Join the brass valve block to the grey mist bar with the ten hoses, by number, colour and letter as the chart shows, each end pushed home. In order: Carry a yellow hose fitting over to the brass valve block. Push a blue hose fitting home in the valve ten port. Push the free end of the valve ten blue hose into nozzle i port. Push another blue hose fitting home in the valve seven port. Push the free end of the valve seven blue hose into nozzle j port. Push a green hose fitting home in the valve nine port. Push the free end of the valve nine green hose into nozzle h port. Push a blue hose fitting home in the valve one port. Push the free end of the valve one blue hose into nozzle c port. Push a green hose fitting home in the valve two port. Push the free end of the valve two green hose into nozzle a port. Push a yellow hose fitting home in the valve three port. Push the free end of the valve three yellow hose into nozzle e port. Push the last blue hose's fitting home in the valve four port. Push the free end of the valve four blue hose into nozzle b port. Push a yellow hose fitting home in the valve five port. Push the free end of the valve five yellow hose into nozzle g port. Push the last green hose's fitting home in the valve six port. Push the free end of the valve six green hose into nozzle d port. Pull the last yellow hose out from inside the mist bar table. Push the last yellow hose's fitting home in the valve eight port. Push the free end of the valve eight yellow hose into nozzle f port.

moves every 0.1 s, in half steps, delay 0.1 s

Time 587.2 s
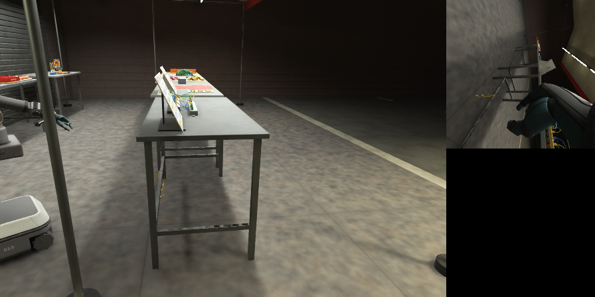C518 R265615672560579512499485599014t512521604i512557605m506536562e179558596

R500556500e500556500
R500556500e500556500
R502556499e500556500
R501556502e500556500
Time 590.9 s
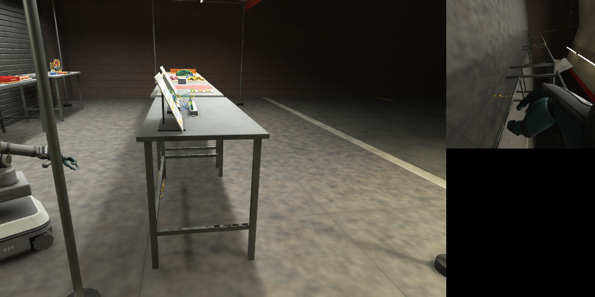C518 R265680672560579512499485599014t512521604i512557605m506536562e179622596

R501554502e498556501
R501544502e494554502
R501532502e495540504
Re496524501
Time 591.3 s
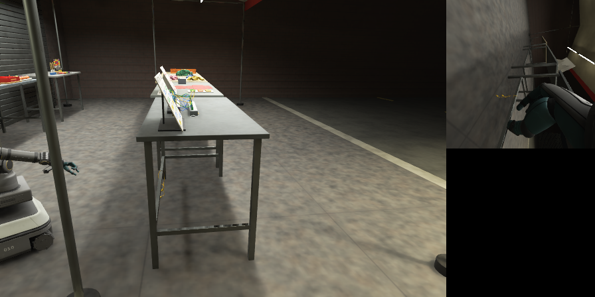C518 R265688672560579512499485599014t512521604i512557605m506536562e179631596

R500508500
hold
hold
B501501500
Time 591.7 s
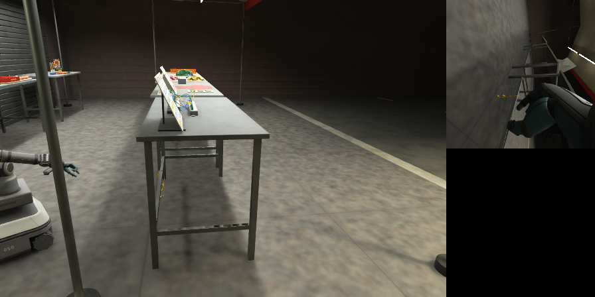C518 R265690672560579512499485599014t512521604i512557605m506536562e178634597

B505502498
B511505497
B519509495
B526512493
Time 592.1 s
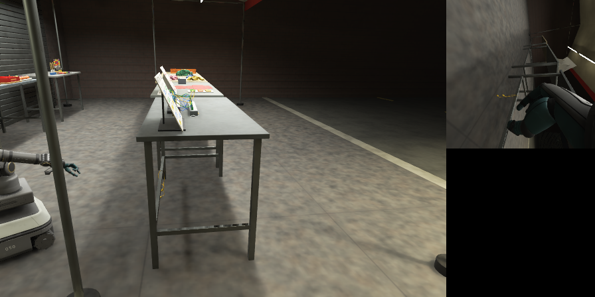C518 R267690674560579512500485599014t512521604i512557605m506536562e179634598

B532515491
B538518489
B544521488
B550523486
